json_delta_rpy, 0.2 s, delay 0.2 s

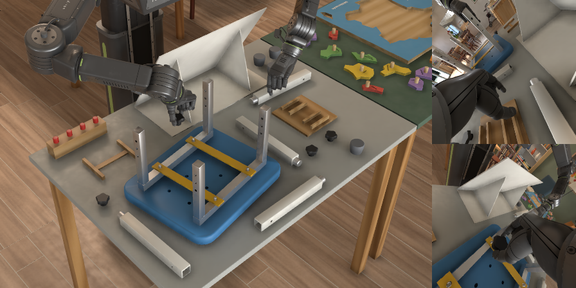R 414 -233 177, 0 0 -100, -41 91 0, 19, tips 12 16 105, 13 58 105, 5 38 53, -9 35 47, -18 35 43. L 413 157 78, 1 0 -100, -15 99 0, 23, tips 13 -15 105, 13 -64 105, 5 -36 62, -8 -34 55, -18 -33 50. Base. Camera 1412 -1036 1203, -55 52 -66, 68 73 1

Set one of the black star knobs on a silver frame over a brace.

{"right": {"grip": 0.04}, "left": {"grip": 0.29}}
